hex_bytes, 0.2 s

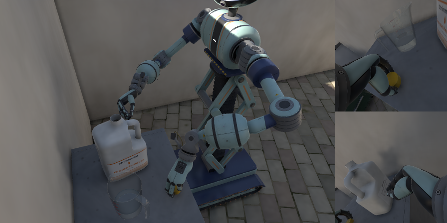R -181 772 843, 30 35 -89, -95 -1 -32, 0, tips 14 41 124, 21 51 125, 4 49 125, -12 51 122. L 22 865 529, 0 100 0, 49 0 87, 41, tips 14 -19 124, 24 -74 125, 6 -74 126, -10 -43 56. Camera 902, -1 67 75, 100 1 0

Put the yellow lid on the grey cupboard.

804800803800800800FFF8008008008008008008008008008008008007FD80983A800800800BB6800800800800800800800800800800800800
